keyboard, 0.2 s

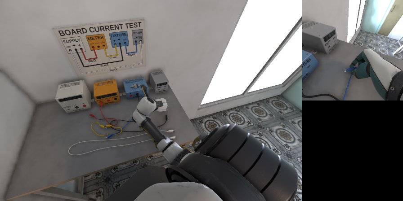R 42 651 528, -16 88 45, 95 0 33, 0, tips 5 40 123, 16 54 125, 7 45 63, -10 43 56, -22 42 51. Base. Head -40 49. Camera 685, 0 75 66, 100 0 0

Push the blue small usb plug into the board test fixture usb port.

> a1 f2 w6 k1 e4 j2
